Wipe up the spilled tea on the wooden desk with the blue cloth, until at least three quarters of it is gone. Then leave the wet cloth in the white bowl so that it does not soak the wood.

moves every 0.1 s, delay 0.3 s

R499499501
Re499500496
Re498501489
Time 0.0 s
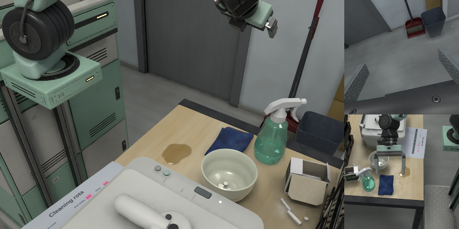C538 R550575438538561570580516443110e465482407

R500500500e498501483
Re498501482
Re498502482
Re497502482
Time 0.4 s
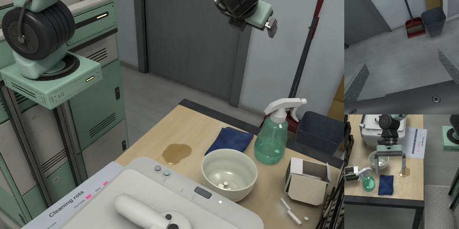C538 R550575438538561570580516443110e464483405

Re497503481
Re498504480
Re498504480
Re498505479
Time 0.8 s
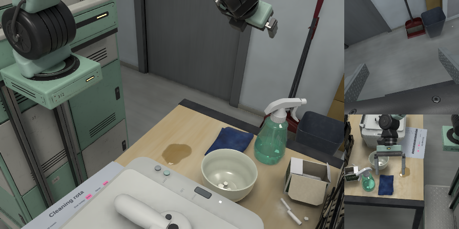C538 R550575438538561570580516443110e463483397

Re498506478
Re498507478
Re498508477
Re499509477
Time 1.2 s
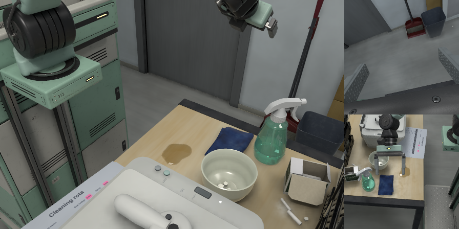C538 R550575438538561570580516442110e462485388

R499499501500500500470e499510478
R498501499500502500500e497507483
R497504495499506501500e494501492
R495509491498510502500e492498496
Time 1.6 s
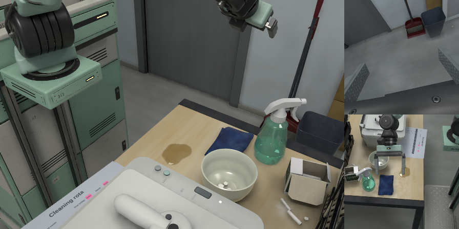C538 R550575438538561570580516442110e462489379

R494513487498514502500e490497496
R493516485497517502500e490499493
R493518484497518503500
R494519484497518503500
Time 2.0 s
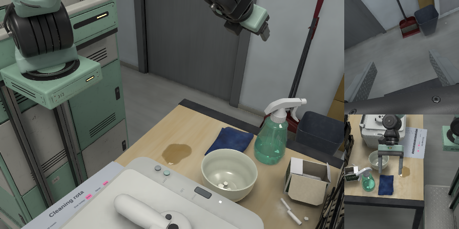C538 R549578435544563564573516434080e459490374

R494520484497518503500
R493520485497518503500
R492520486497517503500
R493521486497518503500
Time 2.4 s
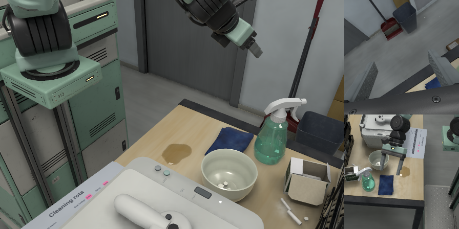C538 R546586428556567548553516416080e456492368

R494521487496518503500
R495521488496518503500
R495522489497518503500
R495522489497518503500
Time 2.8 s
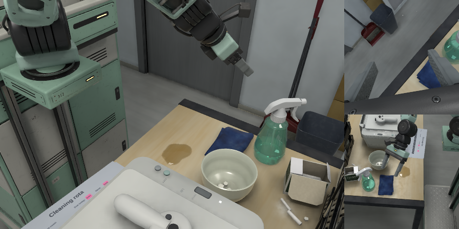C538 R543595421563571530528514405080e457506351

R495522489497518502500
R494522490497518502500
R495522491496518503500
R495523491496518503500
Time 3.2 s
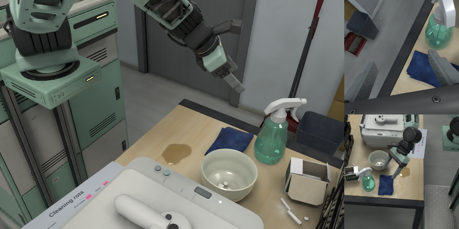C538 R541604416565575509502511401080e465514349

R494523491497518503500
R494522492497518503500
R495521493497517503500
R496518494497514503500
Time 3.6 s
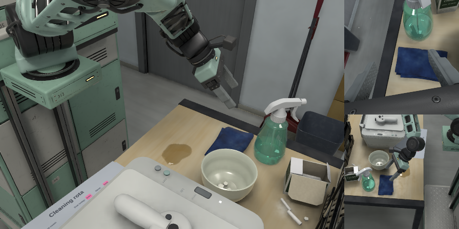C538 R539615412562577489475506403080e476520352

R497513496498510502500
R497507498499506501500
hold
hold
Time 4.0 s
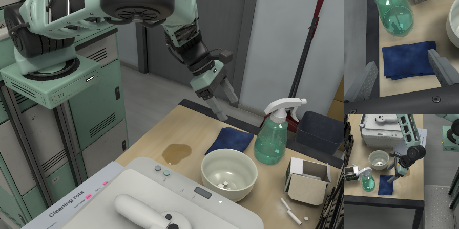C538 R537623408554579472454501411080e486527357

hold
hold
R500499501
hold
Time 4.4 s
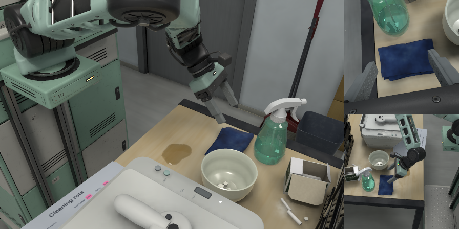C538 R537624408553579470451500413080e489528358

R500499502
hold
R499499501
hold
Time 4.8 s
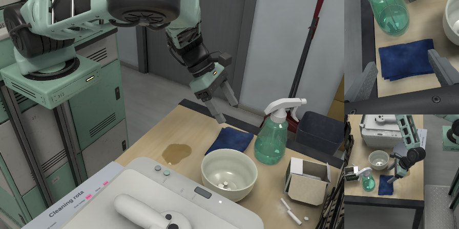C538 R537624408553579470451500413080e489528358

hold
hold
Re502501500
Re504500500
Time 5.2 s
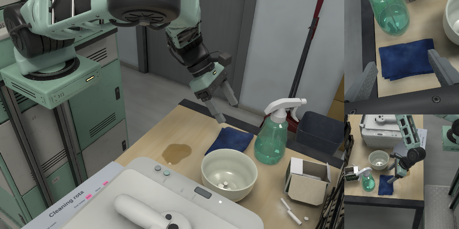C538 R537624408553579470451500413080e489528359

R500500501e506499500
Re506500501
Re507499500
Re507499500
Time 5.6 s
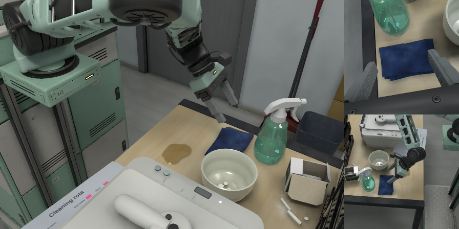C538 R537624408553579470451500413080e489528358

R499500500e508498501
Re508498501
Re508498501
Re508499501
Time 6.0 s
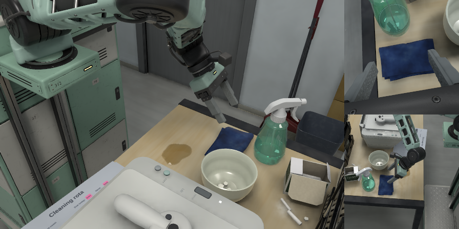C538 R537624408553579470451500413080e492528358

Re508499501
Re507498501
Re506498502
Re506498502
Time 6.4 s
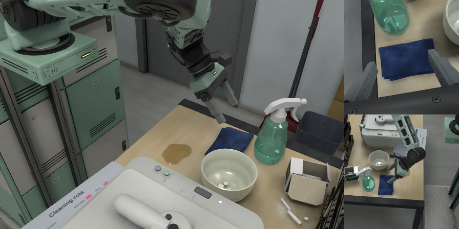C538 R537624408553579470451500413080e495526359

Re505498502
Re505497502
R499499501e504498502
Re503498502
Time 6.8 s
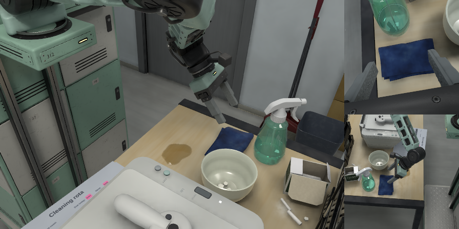C538 R537624408553579470451500413080e498526359

Re503498502
Re502498501
R500498501e502498502
hold
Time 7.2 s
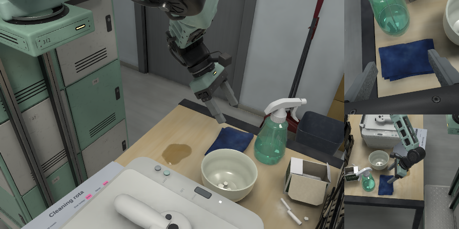C538 R537625408553579470451500413080e500524360

Re501498501
R499498500
hold
hold
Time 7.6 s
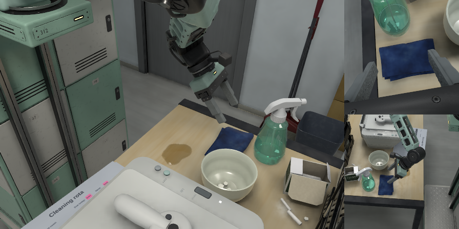C538 R537625408553579470451500413080e501524360

hold
hold
R500502500
R502510498500501500500
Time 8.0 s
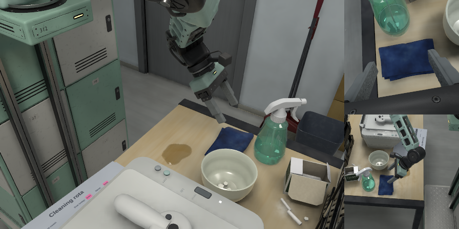C538 R537624408553579470451500413080e501523360

R505519496
R507527494500502500500
R509532493
R509534493500501500500
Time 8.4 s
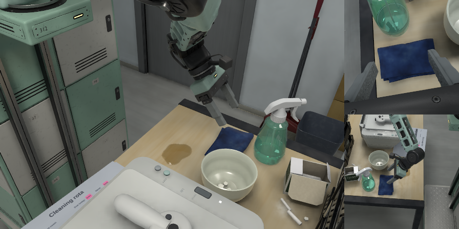C538 R538627407553579470450500413080e501525360

R507531494
R504524497500501500500
R501517499
R500509500
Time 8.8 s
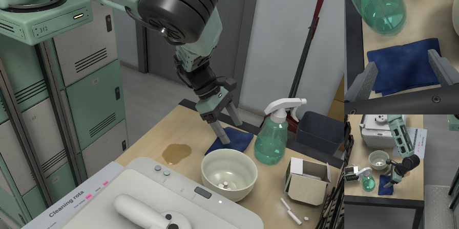C538 R542641404552580469448500414080e501535361

R499504501
R499502501
R499503501
R499504500
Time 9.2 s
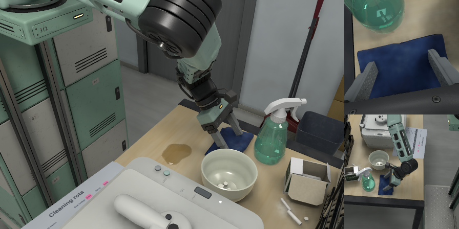C538 R542648403552580468448500415080e501541362

hold
hold
hold
hold
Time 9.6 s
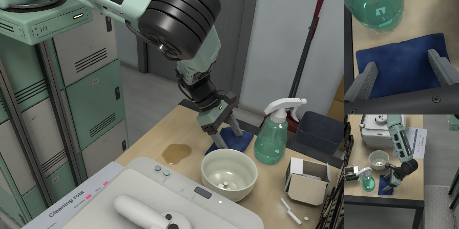C538 R543649403552579468448500415080e501542362

R499503500500500501490
R499502501500500501490
R499502501499500500490
hold
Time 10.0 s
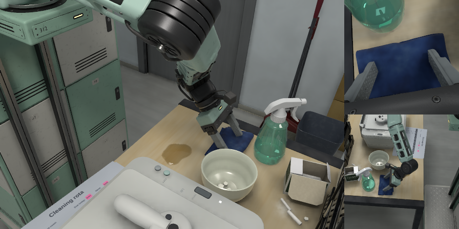C538 R543649403552579468448501415080e501543362

R499502500
R499502499500500501490
R499502500500500501490
R499502500500500501490
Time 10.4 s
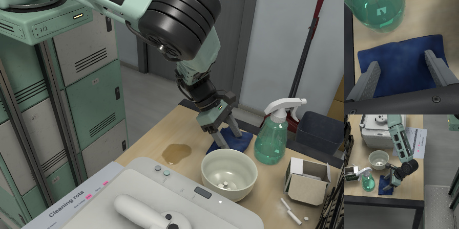C538 R543649404553579468448501415071e501543363

hold
R498502499500500501490
R498502500500500501490
R499502500499500501490
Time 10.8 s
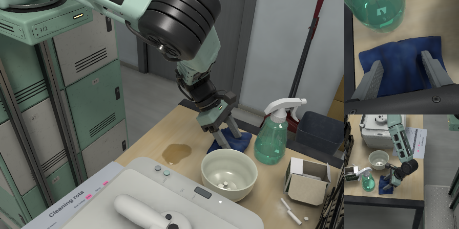C538 R543649404553579469448501415061e501543362

R499502500499500501490
R499503500500500501490
R498502500500500501490
R498502500500500501490
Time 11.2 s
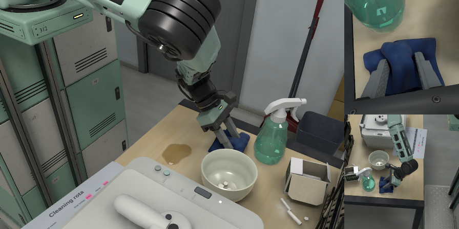C538 R543649404553579468448500415042e501543362

R499503500500500501490
R499502500500500500490
R499502500500500500490
R499502500500500501492
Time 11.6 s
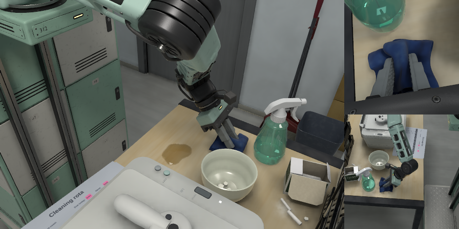C538 R543649404552579469448500414024e501543362

R499502500500500501492
R499503500500500501494
R498503500500500501494
R498503500500500501494
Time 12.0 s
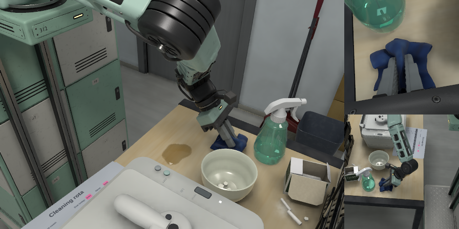C538 R543649404553579469448500414012e501543362

hold
hold
R497492500
R493484499
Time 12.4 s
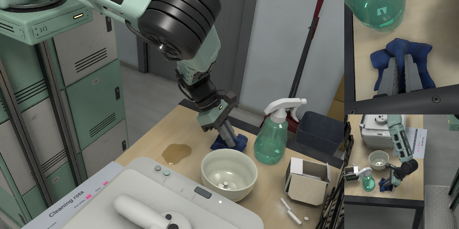C538 R543649404552579469448500414011e501542362

R487474498
R480468497
R470471495500500501500
R461481495
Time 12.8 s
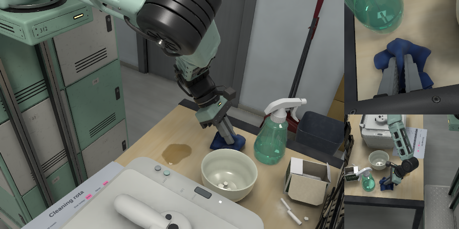C538 R541644403552580469448500414011e501540361

R456495494
R457507494500501501500
R464519495
R474526497e495526498
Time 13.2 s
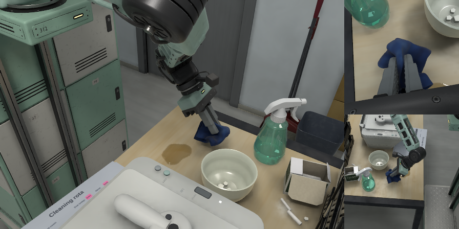C538 R527634401551580469449500414011e497532355

R485525499e498522501
R493519500e499516502
R497510500e499508500
R499503501501500501500e500501501
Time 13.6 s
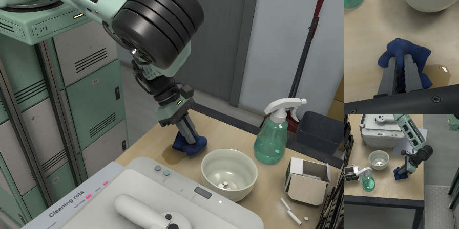C538 R513643399550581469448500415011e493540352

Re500498500
hold
hold
hold
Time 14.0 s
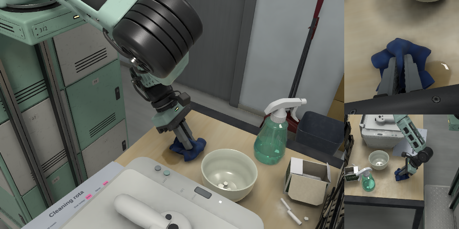C538 R512647399550581470448500415011e493545353

R498500502
R496501511
R492503519
R484503517
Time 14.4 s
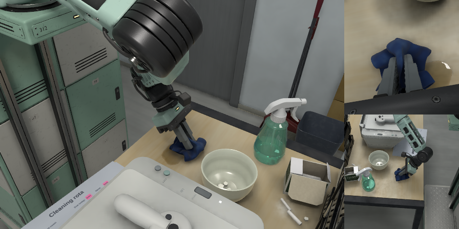C538 R512647399550581470448500415011e493544353

R477502511
R473501501
R472500492
R474501483500500500500
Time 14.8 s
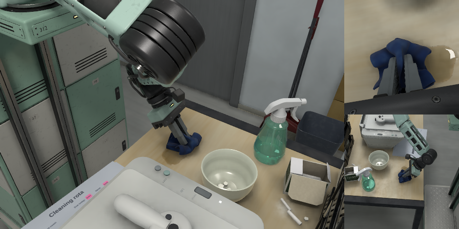C538 R508648405550581470448500415011e494549356

R479501477
R486501473
R495501473
R505501476
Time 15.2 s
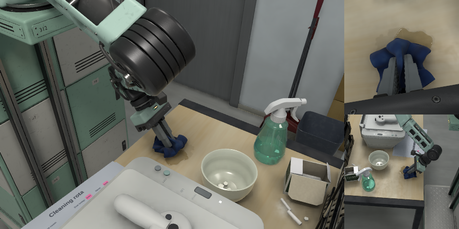C538 R497648401550581470448500414011e491553353

R514501481
R522500489
R527500499
R528501509
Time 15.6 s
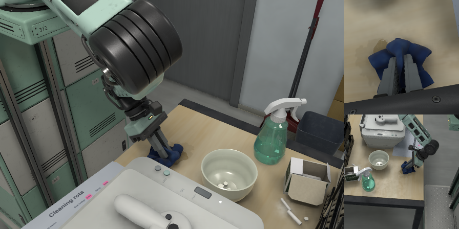C538 R496648391550581470448500414011e486547346

R526500517
R519500524
R511500526
R501501525
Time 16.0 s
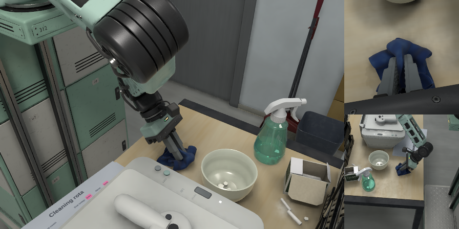C538 R507648391550581469448500415011e488543347

R493501521
R485500515
R480500508
R477501500
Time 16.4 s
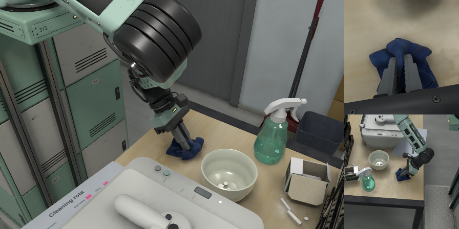C538 R510649401550581469448500415011e493547353

R477501492
R480501485
R484501482
R491501481
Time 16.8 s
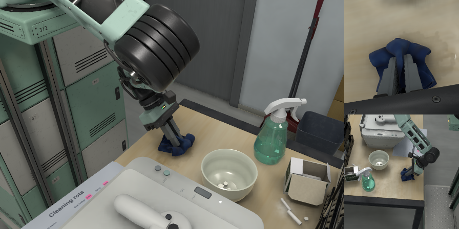C538 R503648403550581470448500414011e493552354

R497501481
R504501484
R510501488
R514501494
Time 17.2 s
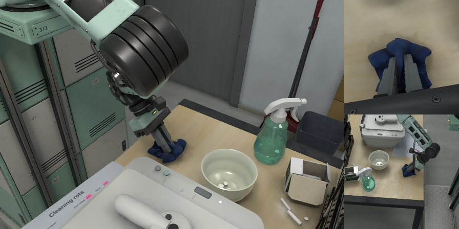C538 R498649396550581470448501414011e488551349

R516500500
R516501507
R514501511
R510500513
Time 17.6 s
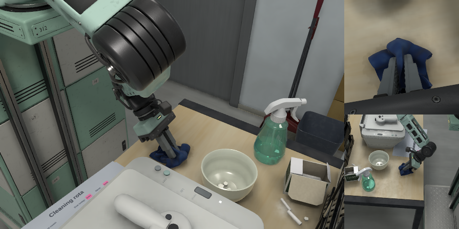C538 R502649393550581470448500415011e487546347

R506501513
R501501513
R496501511
R492501508
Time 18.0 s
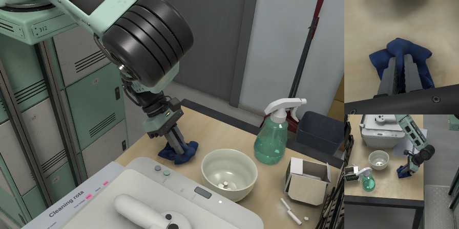C538 R507649397550581469448500415011e490547350

R490501504
R492501502
hold
hold
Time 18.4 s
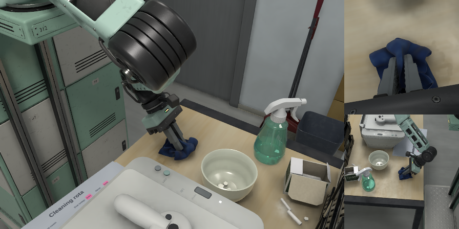C538 R505649400550581469448500415011e491550352

hold
R500498500500500500500
R501490498
R502481495500500501500
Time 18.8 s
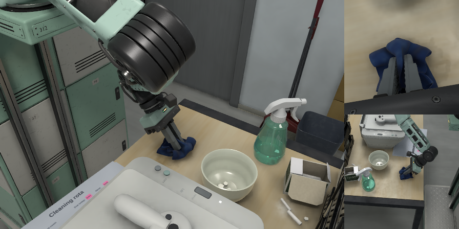C538 R504649400550581470448500415011e491550352

R507470490
R513461484
R517458480e492446486
R519460476499500499500e489444487
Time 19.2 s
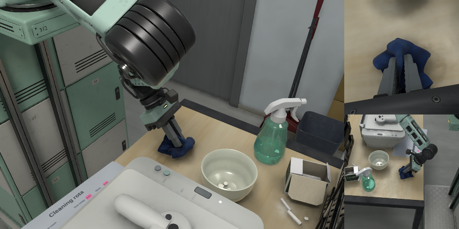C538 R505643399550581470448500415011e490547350

R522464473
R525468470
R528477466
R530483463
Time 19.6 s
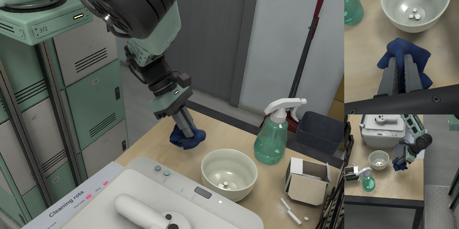C538 R513626389550581469448500415011e487525344

R529489464500499499500
R528493466
R522497473
R515499483
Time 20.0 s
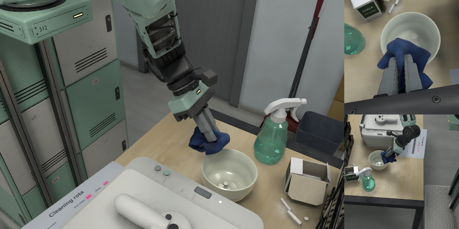C538 R525617374550581469448500414011e478507340

R507499492
R502498498499500500500
hold
hold
